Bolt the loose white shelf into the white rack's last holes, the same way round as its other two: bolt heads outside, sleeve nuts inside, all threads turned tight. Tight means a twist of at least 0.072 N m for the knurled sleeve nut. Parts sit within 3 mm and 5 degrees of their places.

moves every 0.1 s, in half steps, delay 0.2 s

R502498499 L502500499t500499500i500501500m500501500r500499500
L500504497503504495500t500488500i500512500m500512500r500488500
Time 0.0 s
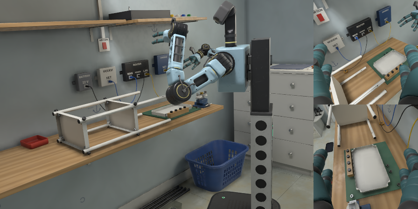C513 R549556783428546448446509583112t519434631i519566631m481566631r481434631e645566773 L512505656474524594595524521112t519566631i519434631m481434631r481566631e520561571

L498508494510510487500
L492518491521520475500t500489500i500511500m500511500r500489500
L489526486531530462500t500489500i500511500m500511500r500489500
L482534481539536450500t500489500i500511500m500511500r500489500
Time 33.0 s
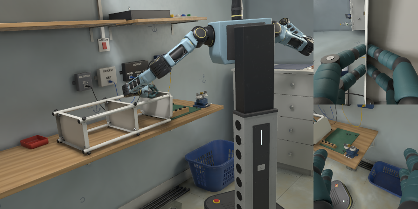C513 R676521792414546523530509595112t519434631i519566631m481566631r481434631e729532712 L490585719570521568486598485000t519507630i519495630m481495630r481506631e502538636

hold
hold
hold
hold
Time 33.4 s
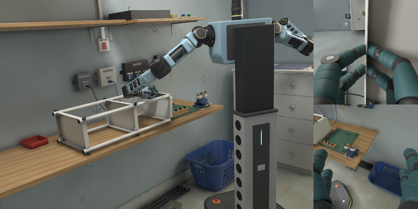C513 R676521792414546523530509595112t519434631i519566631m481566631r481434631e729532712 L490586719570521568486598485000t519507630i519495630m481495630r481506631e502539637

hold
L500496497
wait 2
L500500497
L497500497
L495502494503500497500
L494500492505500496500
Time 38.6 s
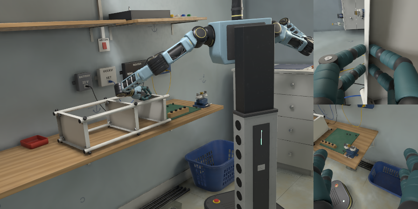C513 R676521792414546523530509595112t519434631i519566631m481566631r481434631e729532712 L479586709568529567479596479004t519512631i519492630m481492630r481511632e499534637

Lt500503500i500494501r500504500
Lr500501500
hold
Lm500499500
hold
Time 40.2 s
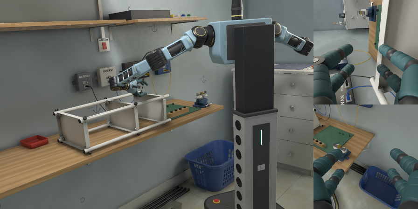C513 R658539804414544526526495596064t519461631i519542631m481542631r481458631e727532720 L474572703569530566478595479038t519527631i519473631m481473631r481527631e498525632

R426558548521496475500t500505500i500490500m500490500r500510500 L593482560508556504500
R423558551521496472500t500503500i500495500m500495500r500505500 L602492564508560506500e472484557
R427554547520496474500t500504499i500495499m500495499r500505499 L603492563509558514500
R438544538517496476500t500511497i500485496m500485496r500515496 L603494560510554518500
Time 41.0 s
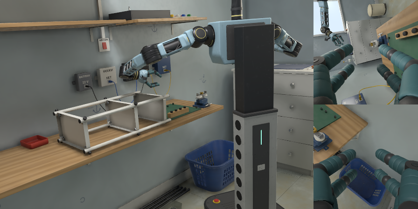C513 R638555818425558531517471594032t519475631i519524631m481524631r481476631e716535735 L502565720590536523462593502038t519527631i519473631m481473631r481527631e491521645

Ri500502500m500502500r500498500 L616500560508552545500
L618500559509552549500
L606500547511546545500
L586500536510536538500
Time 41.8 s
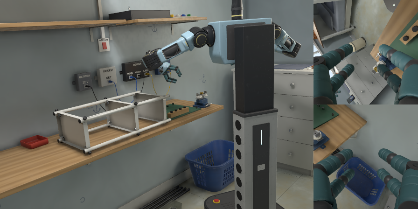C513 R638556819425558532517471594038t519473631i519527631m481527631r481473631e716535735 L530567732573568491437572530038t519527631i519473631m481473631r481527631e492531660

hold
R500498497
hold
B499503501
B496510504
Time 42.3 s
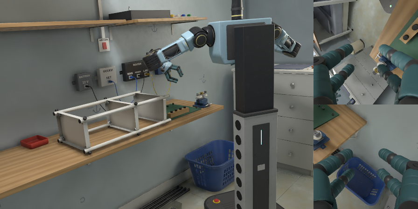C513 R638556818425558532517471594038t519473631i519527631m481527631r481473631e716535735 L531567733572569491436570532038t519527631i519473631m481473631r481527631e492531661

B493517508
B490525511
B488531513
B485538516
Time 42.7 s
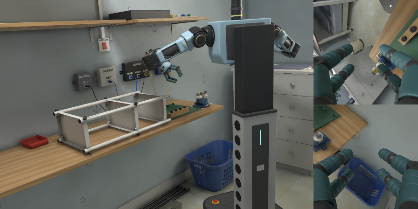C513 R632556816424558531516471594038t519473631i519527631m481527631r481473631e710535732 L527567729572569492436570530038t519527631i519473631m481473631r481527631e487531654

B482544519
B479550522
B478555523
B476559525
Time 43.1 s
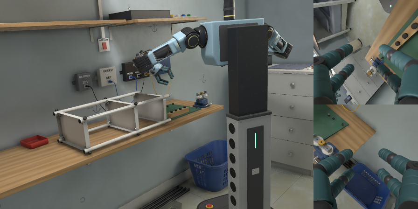C513 R608556803423558526511471595038t519473631i519527631m481527631r481473631e692535725 L507567710572569496434570527038t519527631i519473631m481473631r481527631e474531635

B474562527
B472565529
B472568530
B471570530
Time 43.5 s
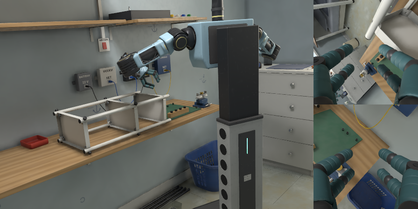C513 R576556784421558520503471596038t519473631i519527631m481527631r481473631e666535713 L483567684572569502433571522038t519527631i519473631m481473631r481527631e456531607

B471571530
B470571530
B471570531
B471569530
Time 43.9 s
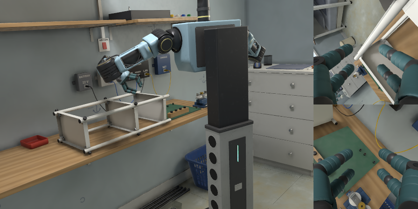C513 R546555763420558515496471596038t519473631i519527631m481527631r481473631e638535696 L461567656572569507431571517038t519527631i519473631m481473631r481527631e437531573

B472566529
B473564527
B475560526
B477556524
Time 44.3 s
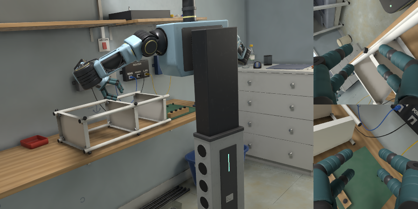C513 R512555734419558507487471595038t519473631i519527631m481527631r481473631e613535679 L437567619571569514430571510038t519527631i519473631m481473631r481527631e423531539

B479551522
B482546520
B484540518
B487533515
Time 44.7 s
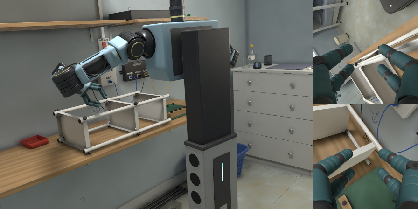C513 R492555714419558502482471594038t519473631i519527631m481527631r481473631e594535663 L423567595570569518429571506038t519527631i519473631m481473631r481527631e414531512

B489527511
B492520508
B495512505
B498505503
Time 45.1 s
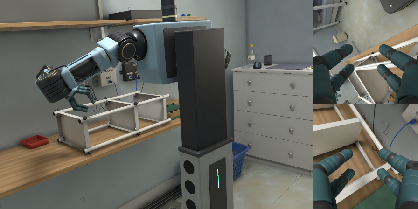C513 R479555700418558499478471593038t519473631i519527631m481527631r481473631e584535654 L415567578570569521429571503038t519527631i519473631m481473631r481527631e409531497

hold
hold
hold
hold
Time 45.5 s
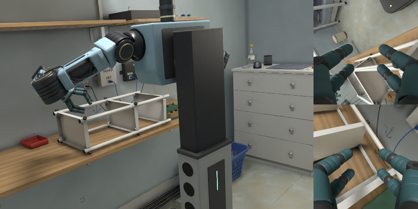C513 R477556698418558498478471593038t519473631i519527631m481527631r481473631e583535654 L414567576569569521429571503038t519527631i519473631m481473631r481527631e409531495

hold
R480508498506498495500 L508500516499506511500
R459522500514498489500 L517502540498512523500
R424542502525496480500 L533504569496522542500
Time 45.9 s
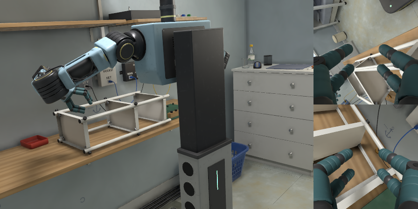C513 R477556698419558499477470593038t519473631i519527631m481527631r481473631e583535654 L414567576569569521429570503038t519527631i519473631m481473631r481527631e409531495

R397556504534496472500 L545506587496528558500
R378562502542496466500 L558508590496532571500
R369564501548496464500 L566510583498532577500
R367562495555496460500 L568512574501532580500
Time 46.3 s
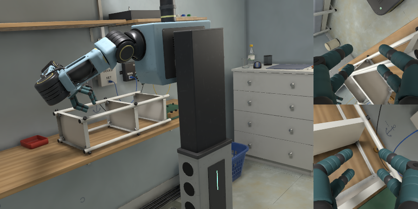C513 R463564699427568506471461587038t519473631i519527631m481527631r481473631e569538657 L420569587551585511414550512038t519527631i519473631m481473631r481527631e407535507

R369562491558496457500 L569514565505534579500e496506602
R373558487562496459500 L564518562508536576500e497498598
R382556485564496461500 L557524557511538574500e502498591
R402546485557496469500 L546528556517542571500
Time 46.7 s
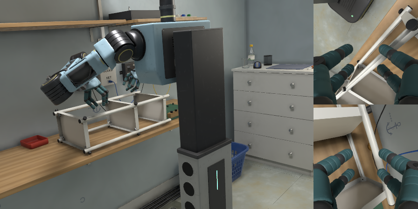C513 R443574699442578524458446573038t519473631i519527631m481527631r481473631e546539658 L429571598513599506405511529038t519527631i519473631m481473631r481527631e406537523

R425536487547496475500 L539532554522544568500
R454520491531496485500 L530534553526548564500
L528534550530550558500
L521530542528546547500
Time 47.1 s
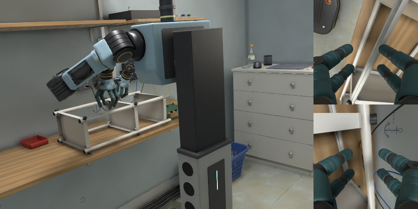C513 R430581698454577544447437557038t519473631i519527631m481527631r481473631e530538654 L435576607479596516417474549038t519527631i519473631m481473631r481527631e408538534

L517522533525540537500
L510514518516526523500
L505508509
hold
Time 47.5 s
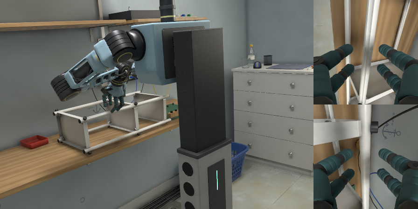C513 R429581698454576546446435554038t519473631i519527631m481527631r481473631e528537654 L437580613465587534436451559038t519527631i519473631m481473631r481527631e408538536

hold
hold
hold
hold
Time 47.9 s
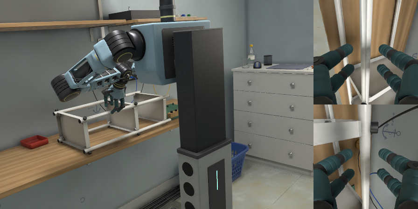C513 R429582698454576546446435554038t519473631i519527631m481527631r481473631e528537654 L438581614463585537440447560038t519527631i519473631m481473631r481527631e408539536

hold
R503496497 L500500497
R505496496
hold
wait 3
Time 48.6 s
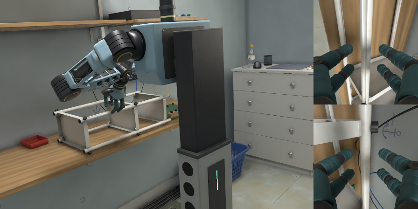C513 R429581698454576546446435554038t519473631i519527631m481527631r481473631e529538654 L437581614463585537440448560038t519527631i519473631m481473631r481527631e408539535

R494512505e484488500 L494514505
R486524511e475482497 L488528510
R480534519e462480492 L484540515
R477538522e456480487 L483544517
R477540522e451480481 L481544518
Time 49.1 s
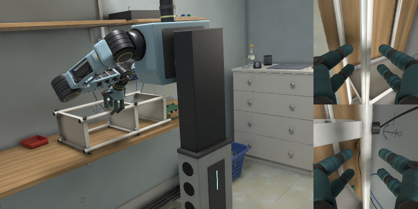C513 R427585700455577546446436554038t519473631i519527631m481527631r481473631e526536654 L436585616463585537440448561038t519527631i519473631m481473631r481527631e409539535

R478536521 L483542517
R487524516 L488530510
R494514508 L494518505
hold
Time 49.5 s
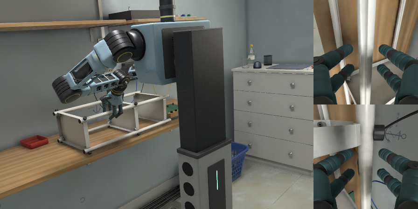C513 R424591703455577546446436554038t519473631i519527631m481527631r481473631e519533651 L433591618463585537440448561038t519527631i519473631m481473631r481527631e410540535

hold
hold
hold
Rt500505500i500495500m500495500r500505500 Lt500495500i500505500m500505500r500495500
hold
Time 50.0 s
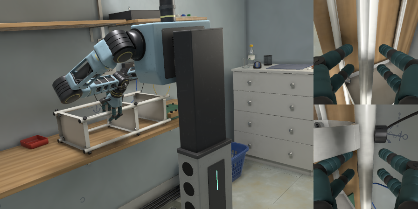C513 R423591704454576546446435554038t519473631i519527631m481527631r481473631e518533650 L433592619463585537440448560038t519527631i519473631m481473631r481527631e410541535

Rt500505500i500495500m500495500r500505500 Lt500495500i500505500m500505500r500495500
Rt500505500i500495500m500495500r500505500 Lt500495500i500505500m500505500r500494500
Rt500505500i500495500m500495500r500505500 Lt500495500i500505500m500505500r500495500
Rt500505500i500495500m500495500r500505500 Lt500495500i500505500m500505500r500495500
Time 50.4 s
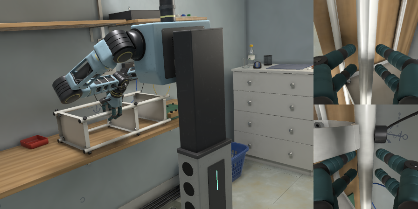C513 R423591704454576546446436554027t519479631i519522631m481522631r481478631e518533650 L433592619463585537440448560027t519521631i519478631m481478631r481522631e410541535

Rt500505500i500495500m500495500r500505500 Lt500495500i500505500m500505500r500495500
Rt500505500i500495500m500495500r500505500 Lt500495500i500505500m500505500r500495500
Rt500506500i500495500m500495500r500505500 Lt500495500i500505500m500505500r500495500
Rt500506500i500495500m500495500r500505500 Lt500495500i500505500m500505500r500495500
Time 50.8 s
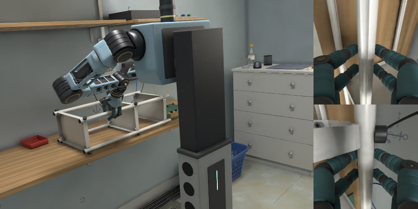C513 R423591704455576546446436554013t519486631i519515631m481515631r481485631e518533650 L433592619463585537440448560013t519514631i519485631m481485631r481515631e410541535

Rt500506500i500495500m500495500r500505500 Lt500495500i500505500m500505500r500495500
Rt500506500i500495500m500495500r500505500 Lt500495500i500505500m500505500r500495500
Rt500505500i500495500m500495500r500505500 Lt500495500i500505500m500505500r500495500
Ri500495500m500495500r500505500 Lt500495500i500505500m500505500r500495500
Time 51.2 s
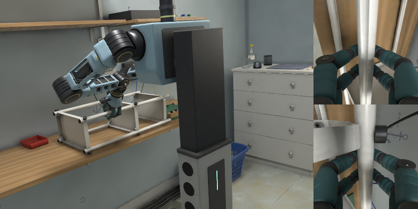C513 R423591704454576546446436554000t519493631i519510631m481510631r481490631e518533650 L433592619463585537440448560002t519508631i519490631m481490631r481510631e410541535

Ri500497500m500497500r500503500 Lt500499499i500501499m500501499r500498499
Rt500509495i500488494m500489494r500511494 Lt500491496i500514494m500513494r500487494
Rt500519488i500473482m500474482r500526482 Lt500480489i500529482m500528482r500472482
Rt500523485i500468477m500469477r500531477 Lt500477486i500534477m500533477r500467477
R503496497t500529478i500460464m500461465r500539465 Lt500470478i500541463m500541463r500459463
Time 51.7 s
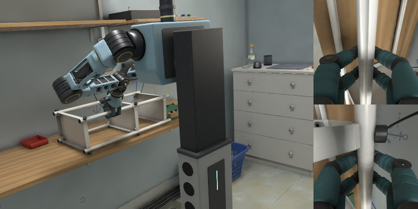C513 R423591704455576546446436554000t519496630i519506630m481505630r481495630e518533650 L433592619463585537440448560000t519504630i519494630m481495630r481505630e410541535

Ri500460463m500461465 Li500541462
hold
Rr500538465
hold
R505494496
R506492498 L504496499
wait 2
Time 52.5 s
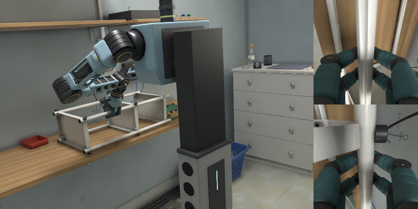C513 R423591704455576546446435554000t519497630i519506630m481504629r481496629e518533650 L433592619463585537440448561000t519504630i519495630m481495630r481504630e410541535

Ri500460464
Lt500472479
hold
hold
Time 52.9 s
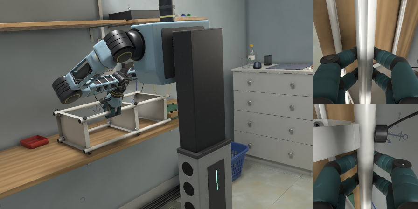C513 R423591704455576546446435554000t519497630i519506630m481504629r481496629e519533650 L433592619463585537440448561000t519503630i519495630m481495630r481504630e410541535

R505488496 L505492496
R505480496 L505484496
R506470495 L506474495m500540463
R509460492 L508464494t500472480
